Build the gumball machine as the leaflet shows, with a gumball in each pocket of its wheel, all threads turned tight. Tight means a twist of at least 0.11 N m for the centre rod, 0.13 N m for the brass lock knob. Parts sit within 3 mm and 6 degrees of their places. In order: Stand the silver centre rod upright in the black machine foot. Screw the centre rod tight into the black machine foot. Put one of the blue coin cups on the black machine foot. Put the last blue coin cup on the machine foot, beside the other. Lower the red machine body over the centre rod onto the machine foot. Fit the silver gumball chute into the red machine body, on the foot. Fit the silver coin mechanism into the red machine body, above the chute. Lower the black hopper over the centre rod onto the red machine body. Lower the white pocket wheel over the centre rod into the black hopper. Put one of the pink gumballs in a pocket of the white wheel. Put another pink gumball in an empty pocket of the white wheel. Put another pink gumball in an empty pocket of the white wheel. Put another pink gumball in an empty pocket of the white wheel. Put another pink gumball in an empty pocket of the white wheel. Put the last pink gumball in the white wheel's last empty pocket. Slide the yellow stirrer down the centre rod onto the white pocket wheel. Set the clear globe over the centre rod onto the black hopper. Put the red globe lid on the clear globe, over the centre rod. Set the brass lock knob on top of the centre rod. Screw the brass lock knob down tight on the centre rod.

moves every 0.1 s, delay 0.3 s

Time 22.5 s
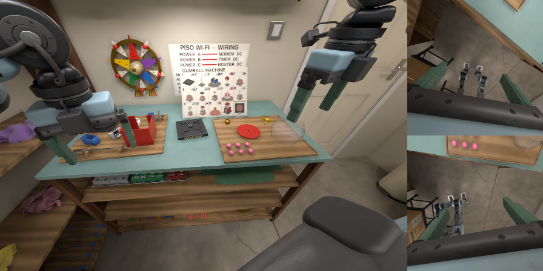C539 R559543324500600500590500544110e622502279 L439559306500600500589500545110e392524249 E474539

hold
R500498500 L500498500
R500493500e500492498 L500492500e501500502
R500485499e500483496 L500484500e502496502
R500479499501500500500e500477495 L500479499501500500500e503489501
R500475499e499475495 L500475499e504485500
R501473500e498474495 L501473500e505482500
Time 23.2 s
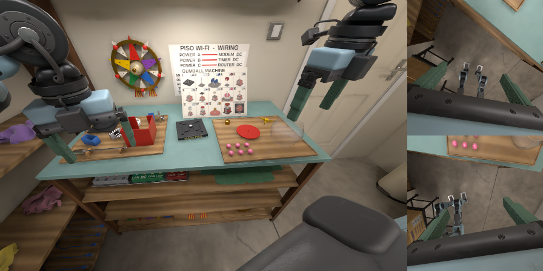C539 R559542324500600500590500544110e621501279 L438558307500600500590500545110e393526250 E474539

R501478500e499476496 L501478500e504483500
R500481500500500501500e500477497 L500480500500500501500e504482498
R500478499e500475496 L500478500e504480497
R500477499e499473495 L500476500501500500500e504478496
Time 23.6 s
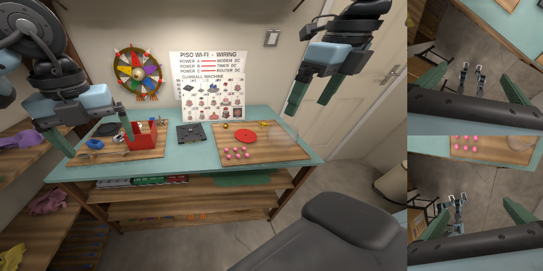C539 R558541327500600501590499544110e619500280 L437557310500600501590500545110e393528253 E474539

R500478499501500500500e499474496 L500478499e504479496
R500479500e499474496 L500479499e505479495
R500479500e499473496 L500479500e506478495
R500480500e499472495 L500480500e507477494
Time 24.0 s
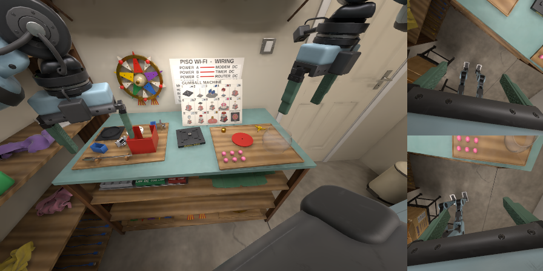C539 R556542330500600501590500544110e617499282 L435558314499600502590500545110e393530255 E474539

R500480500e498472495 L501481500e508478494
R500481500e497472496 L500482500e509479494
R499486501499500500500e496473497 L500487501e510481493
R499493502e495477499 L499494502499500500500e510486493
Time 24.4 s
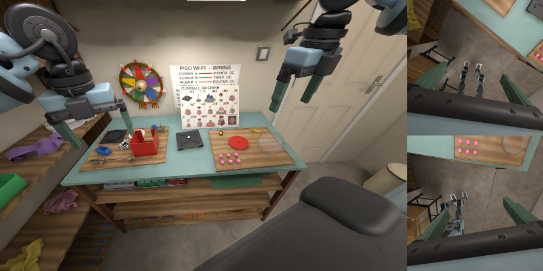C539 R553544337500600502590500544110e613498287 L432560320499600502590500544110e393531259 E474539

R499500503499500499500e496489502 L499503502498500499500
R499503502 L500505501
hold
L500495500
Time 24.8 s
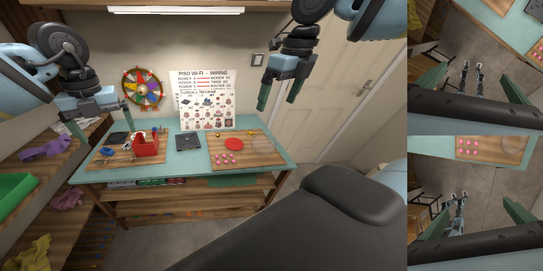C539 R549549345500600501590499544110e607498294 L428565328500600500590500544110e393534264 E474539

hold
hold
B505500497
B515500490
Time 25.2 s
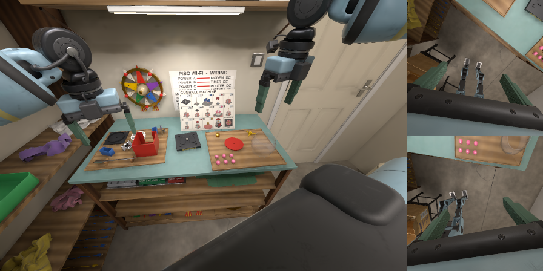C539 R549549345501600500590499544110e607498294 L428566328500600500590500545110e393534264 E474539

B527499482
B537498476
R499501505499500500500 B547498470
B554498465
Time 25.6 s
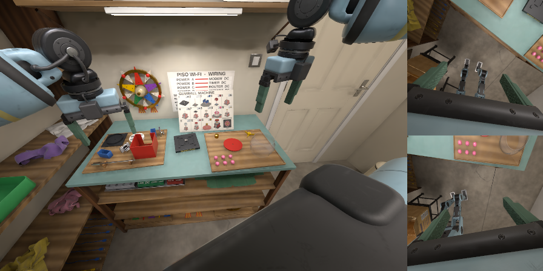C539 R549549345500600501590499544110e607498295 L428565328500600500590500545110e392534265 E474539

B560497461
B563497459
B565497457
B565497457
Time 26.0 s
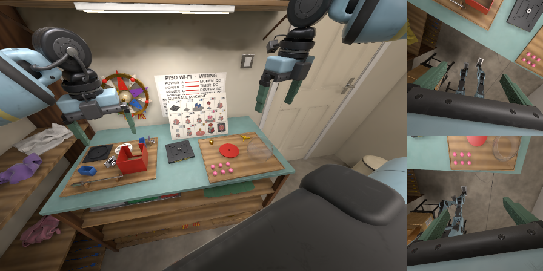C539 R549549345500600500590500544110e608498293 L429565328500600500590500545110e394534260 E474539

B562496459
B557497463
B551498467
B543498472
